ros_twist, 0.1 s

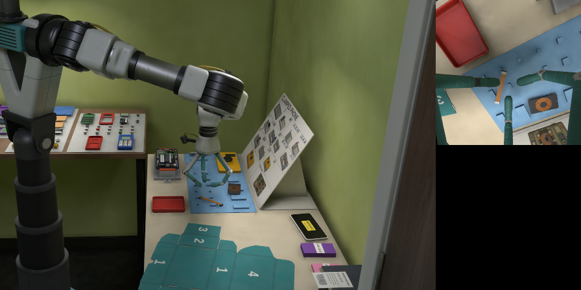R 396 -361 830, 0 0 -100, 96 -27 0, 34, tips 0 -23 167, 21 12 168, -20 12 167. Base. Camera -912 -1261 1677, 77 50 -39, 56 -82 4

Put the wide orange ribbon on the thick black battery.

twist: {linear: {x: -0.022, y: -0.045, z: -0.072}, angular: {x: -0.01, y: -0.03, z: 0.74}}
gripper: {position: 0.034}
thumb: {thumb_x: 0.000, thumb_y: 0.000, thumb_z: 0.000}
index: {index_x: 0.000, index_y: 0.000, index_z: 0.000}
middle: {middle_x: 0.000, middle_y: 0.000, middle_z: 0.000}
cmd_vel: {linear: {x: 0.000, y: 0.000}, angular: {z: 0.00}}
